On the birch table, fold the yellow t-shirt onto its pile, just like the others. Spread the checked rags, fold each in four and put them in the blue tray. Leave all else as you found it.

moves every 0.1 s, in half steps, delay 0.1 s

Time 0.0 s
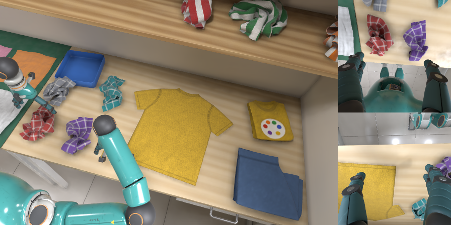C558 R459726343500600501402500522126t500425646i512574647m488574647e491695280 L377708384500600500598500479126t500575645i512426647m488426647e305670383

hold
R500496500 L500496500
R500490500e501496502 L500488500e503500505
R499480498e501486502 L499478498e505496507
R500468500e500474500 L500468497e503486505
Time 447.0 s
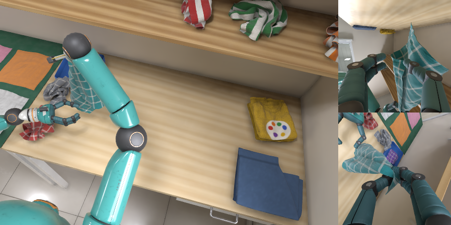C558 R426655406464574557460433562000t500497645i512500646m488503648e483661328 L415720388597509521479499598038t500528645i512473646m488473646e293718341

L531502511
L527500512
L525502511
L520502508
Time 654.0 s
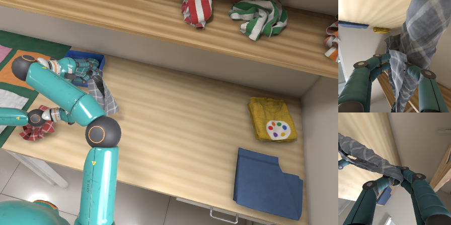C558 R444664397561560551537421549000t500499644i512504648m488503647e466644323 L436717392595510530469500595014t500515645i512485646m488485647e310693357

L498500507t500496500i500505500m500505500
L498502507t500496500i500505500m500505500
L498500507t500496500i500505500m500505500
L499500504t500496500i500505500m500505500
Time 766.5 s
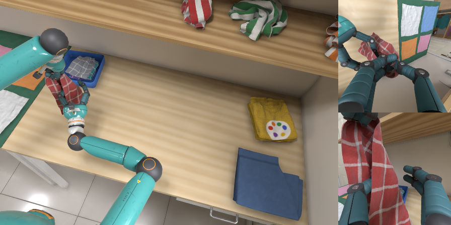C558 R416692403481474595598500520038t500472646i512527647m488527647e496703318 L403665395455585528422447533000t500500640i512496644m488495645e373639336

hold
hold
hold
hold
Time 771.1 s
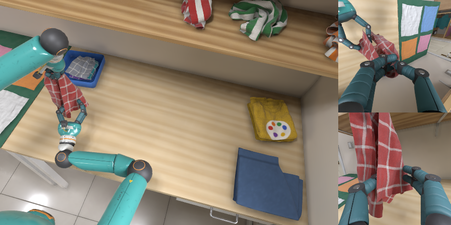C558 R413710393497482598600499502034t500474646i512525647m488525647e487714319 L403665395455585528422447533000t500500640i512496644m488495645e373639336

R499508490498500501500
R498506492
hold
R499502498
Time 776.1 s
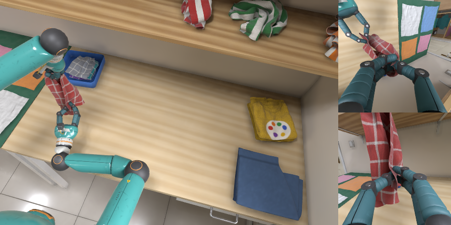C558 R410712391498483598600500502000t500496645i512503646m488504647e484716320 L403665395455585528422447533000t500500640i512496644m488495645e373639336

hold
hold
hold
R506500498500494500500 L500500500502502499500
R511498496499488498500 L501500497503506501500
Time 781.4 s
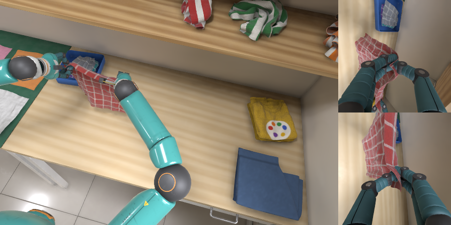C558 R467680400482567572522431569000t500497644i512503647m488504647e511647293 L413675412520568571504427568000t500500640i512497644m488494645e332642343

R504488505501508485500e478476503 L501502504502510499500
R501492504501506485500 L499502504502510499500
R503490503503506484500 L501502504503510501500
R503492503502506487500 L501502504503510501500
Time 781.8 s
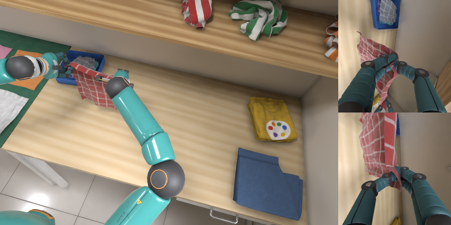C558 R468677401494567574518428567000t500497644i512503647m488504647e507643294 L413675413526567570510426567000t500500640i512497644m488494645e330643343

R501492504503506489500 L501502504503508501500
R501492504503504491500 L501502504502508499500
R500496500502502493500
hold
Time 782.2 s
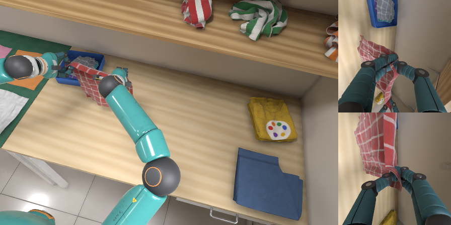C558 R468675402502566575515426565000t500497644i512503647m488504647e505641294 L414675414530566569514425565000t500500640i512497644m488494645e328644343

hold
hold
hold
hold
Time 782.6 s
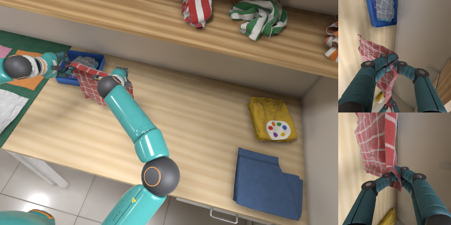C558 R468675402502566575515425565000t500497644i512503647m488504647e504641294 L414675414530566569514425565000t500500640i512497644m488494645e328644343

hold
hold
hold
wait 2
R503504510499502498500 L501504508501500502500
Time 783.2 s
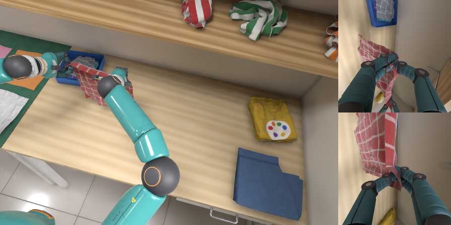C558 R468675402502566575515425565000t500497644i512503647m488504647e504641294 L414675414530566569514425565000t500500640i512497644m488494645e328644343

R506508517 L502508518
R505512523 L504512524499498503500
R505512523 L504512524
R505514523499502498500 L505514523501498502500
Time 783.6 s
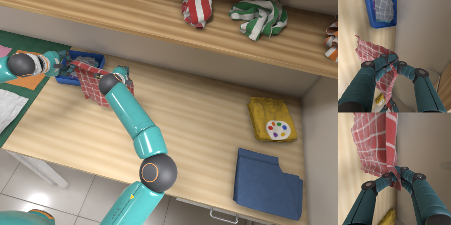C558 R470677406503566575515426565000t500497644i512503647m488504647e503643298 L415677418528566569515426565000t500500640i512497644m488494645e331646345

R506514525 L504514524
R506516525499502498500 L504516524501498502500
R505516523499502498500 L504518524
R507518523 L504518524501498502500
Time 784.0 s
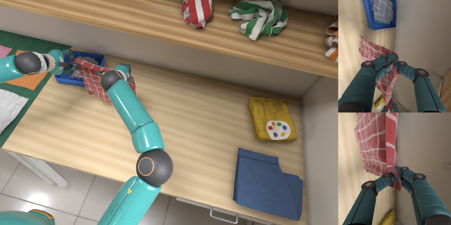C558 R471681412505567574515426566000t500497644i512503647m488504647e500645302 L416681424526567570515426565000t500500640i512497644m488494645e335648347

R505518522501502497500 L503518522
R506520519e487504513 L504520518e513504506
R506522517499502498500 L501522516501498502500
R504522513 L502520512
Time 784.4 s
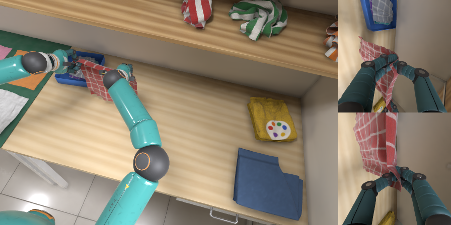C558 R472685416507567574514426565000t500497644i512503647m488504647e498647305 L417685428525566570515426565000t500500640i512497644m488494645e338650348

R502526508 L501524510
R501524504499502498500 L500524506
R502526499 L497528499498500501500
R500528494 L496530493
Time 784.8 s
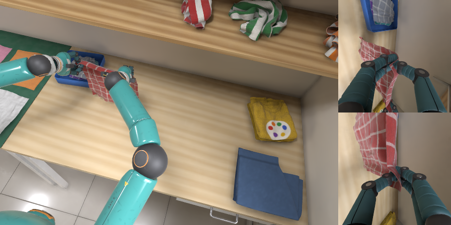C558 R472690417508567574515426566000t500497644i512503647m488504647e497649307 L417691429524567570515426566000t500500640i512497644m488494645e338652350

R500530487 L496530489
R498532482498500501500 L497530484
R497532478 L496532480498500501500
R496532476 L495534477
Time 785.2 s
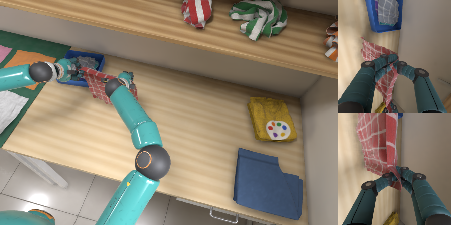C558 R472697414508568573515427566000t500497644i512503647m488504647e500650305 L416697426524567570515426566000t500500641i512497644m488494645e336654350

R496534474e510496491 L492534475e487498498
R495536472498500501500 L491534473498500501500
R495532472 L493532473
R495534470 L493536471
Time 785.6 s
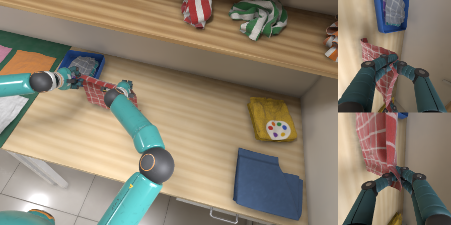C558 R470704408507568573515427567000t500497644i512503647m488504647e503650303 L415705420524568569515427567000t500500641i512497644m488494645e333654350

R494534468497500499500 L492534469498500501500
R495536464 L491534465
R493536460 L492536461
R493536458498500501500 L491536459498500501500
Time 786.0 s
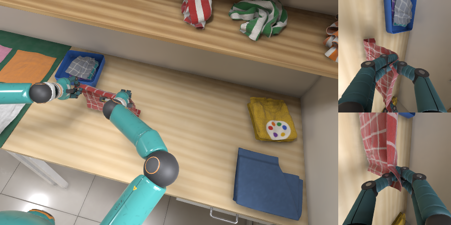C558 R469712401507569572515428567000t500497644i512503647m488504647e506651301 L413712413524569569515427567000t500500641i512497644m488494645e330656350

R493534458e511502490 L490536457
R492534456e510500491 L490536457
R492534454 L490536455498500501500
R491536452498500501500 L490534455
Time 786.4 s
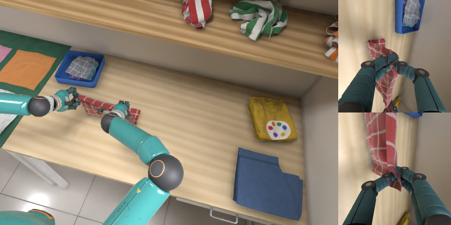C558 R467720391507569572515428568000t500498644i512503647m488504647e509652299 L411720403524569568515428568000t500500641i512497644m488494645e327657350

R492536454 L488536456
R492532456497500499500 L488534456498500501500e494504500
R490532457 L490534457
R492532456498502501500 L491534459498500501500
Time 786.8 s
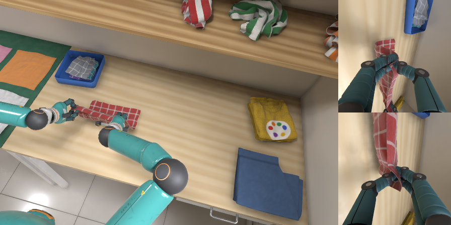C558 R464727382507570571515429569000t500498644i512503647m488504647e512654298 L409728394523570568515429568000t500500641i512497644m488494645e326659350

R493532460498502501500e506506498 L492534461
R494532462 L492534463498502501500
R493530465497500499500 L491532465
R493530466 L491532467496500501500
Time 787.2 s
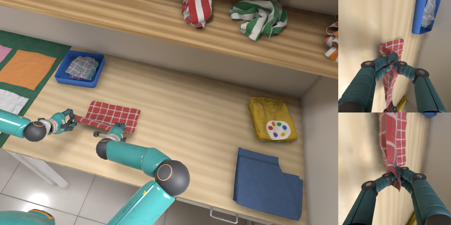C558 R463734373507571570516430569000t500498644i512503647m488504647e513657298 L407735385524570567515429569000t500500641i512497644m488494645e325662351

R494530468 L492532469
R496532468498500501500 L492532469
R496530468 L492532469498500501500
R495528470497500499500 L495530470
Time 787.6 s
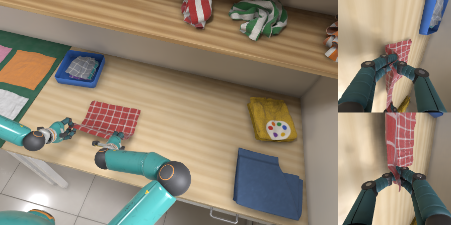C558 R461741366506571570516430570000t500498644i512503647m488504647e515661298 L405742378523571566515430570000t500500641i512497644m488494645e326666353

R495526472497500499500i500477486e498510507 L493528473498500501500
R496526474e496508508 L494526475e511508507
R496524474498500501500 L494524475499500503500
R496520476 L495522477
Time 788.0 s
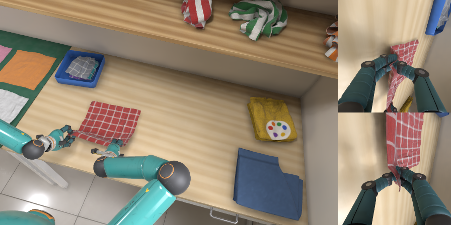C558 R460746361506572569516431571000t500498644i512503647m488504647e514663300 L404747373523572565516431571000t500500641i512497644m488494645e329668354

R496520476497500499500 L495522477496500501500
R495518478497500499500 L493518479
R496516480 L494514481
R496514482497500499500 L496514482
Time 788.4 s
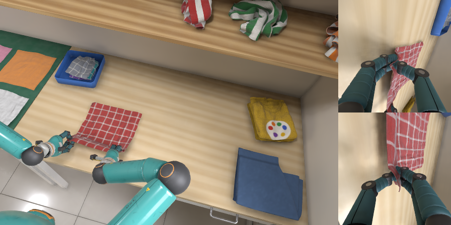C558 R459750356506573568516432571000t500498644i512503647m488504647e515666301 L403751368523573564516432572000t500500641i512497644m488494645e330671355

R499512484 L497512484498500501500
R499510484 L495510485
R498510486498502501500 L496508487
R498508488 L496508489
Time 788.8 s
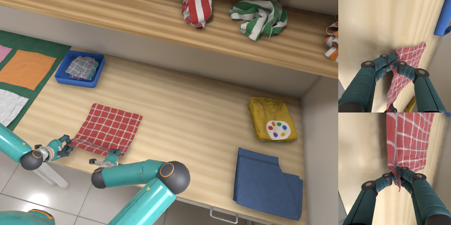C558 R458753352506574567516433572000t500498644i512503647m488504647e515668302 L402753365523574564516433572000t500500641i512497644m488494645e331673356

R500508487 L498508488
R501508489 L498508488498500501500
R499506492497500499500 L497506490
hold
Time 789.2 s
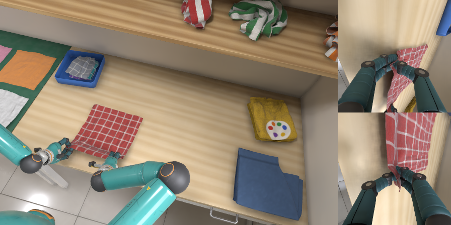C558 R458754350506574567517433573000t500498644i512503647m488504647e515670302 L402755362523574563516433573000t500500641i512497644m488494645e332675356

hold
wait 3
R500502500t500523485i500481488m500479488 L501500502t500485491i500514492m500517491
R498502501t500511493i500490494m500489494e492494507 L502502499498502501500t500497498i500504497m500507496
R498502501t500491500i500508499m500507499 L502502499t500512504i500491502m500494501
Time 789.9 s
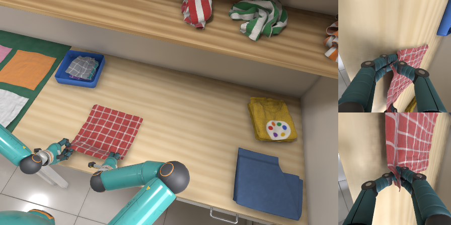C558 R457754350506574566517434573000t500498644i512503647m488504647e514669303 L402755362523574563516434573000t500500641i512497644m488494645e332675356

R498502501t500494501i500505500m500504500 L502502499498500501500t500513505i500490502m500493501
R499504496498498501500t500484502i500514500m500513500 L501502497496500501500t500521505i500483502m500488501
R499500496496498501500t500491502i500507501m500507501 L501500496496502501500t500512503i500491501m500494501
R500498494494500500500t500490500i500510500m500510500 L498498494496502501500t500508501i500492501m500494501
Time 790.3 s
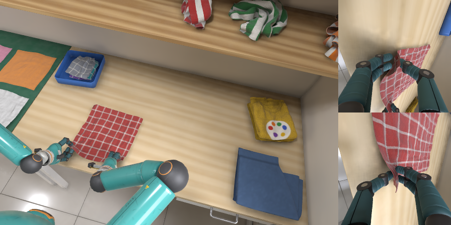C558 R457755349506575565516435574012t500485645i512514647m488514646e514669303 L402756361523576561517435574018t500519646i512483646m488484647e332674356

R499498492494500500500t500497500i500504500m500504500 L495498491494500502500t500503500i500496500m500496500
R501498489492500502500t500496500i500505500m500505500 L493498490492500502500
R504500486490500503500t500496500i500504500m500504500 L490498489490500501500t500502500i500498500m500497500
R508498485490500503500 L488498489490500501500t500501500m500498500
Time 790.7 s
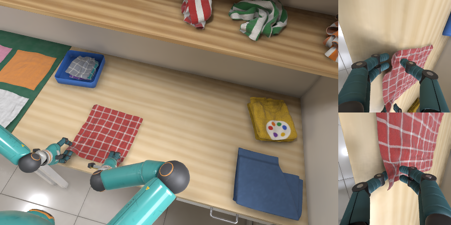C558 R457755347505579561517439578023t500480645i512519647m488519647e515667301 L400756359522580557518440578025t500522646i512480647m488480647e329673355

R510498484490500501500t500497500i500503500m500503500 L485500492490500503500t500502500i500498500m500498500
R513498487492500501500 L482500495490500503500m500498500
R519498488492500501500t500498500i500502500m500502500 L476498497492500502500t500502500i500498500m500498500
R524498488492500502500 L470496499492500502500
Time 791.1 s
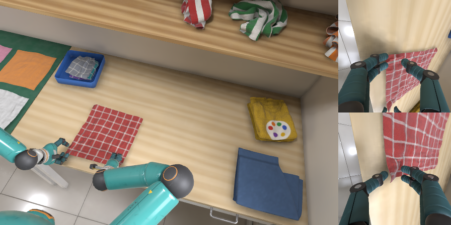C558 R460754344504582556518444581028t500477645i512522647m488522647e517665298 L397755358520583552519445581028t500523646i512478647m488478647e326671354

R526496490492500502500t500498500i500502500m500502500 L469494502492500501500t500502500i500498500m500498500
R527494491492500501500t500499500 L473492502492500501500
R525492494492500501500t500499500i500502500 L478490505490500503500i500498500m500498500
R520486498490500501500t500499500i500501500m500501500 L483482507490500503500
